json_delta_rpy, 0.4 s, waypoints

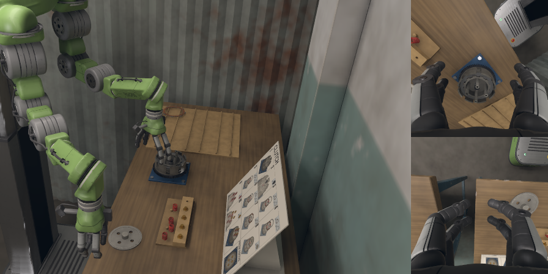R 403 -573 122, 0 0 -100, -8 100 0, 31, tips 18 -24 147, 18 23 146, -18 23 146, -18 -23 146. L 463 -76 124, -2 -2 -100, -76 65 0, 126, tips 18 72 147, 18 -71 147, -18 -71 147, -18 72 147. Base. Camera 716 -1354 975, -4 86 -51, 99 9 8

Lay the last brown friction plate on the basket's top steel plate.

{"right": {"position": {"x": 0.7, "y": 1.6, "z": 0.5}, "rotation": {"roll": -0.1, "pitch": 0.0, "yaw": 0.0}, "index": {"index_x": 0.0, "index_y": 0.3, "index_z": 0.1}, "middle": {"middle_x": 0.0, "middle_y": 0.3, "middle_z": 0.1}, "ring": {"ring_x": 0.0, "ring_y": -0.3, "ring_z": 0.1}}, "left": {"position": {"x": 3.3, "y": 166.4, "z": -5.9}, "rotation": {"roll": 0.7, "pitch": -0.3, "yaw": -1.4}, "thumb": {"thumb_x": 0.0, "thumb_y": -0.6, "thumb_z": 0.1}, "index": {"index_x": 0.0, "index_y": 0.1, "index_z": 0.1}, "middle": {"middle_x": 0.0, "middle_y": 0.4, "middle_z": 0.1}, "ring": {"ring_x": 0.0, "ring_y": 0.3, "ring_z": 0.1}}, "base": {"forward": 0.1, "left": 0.2, "turn_left": 0.0}}
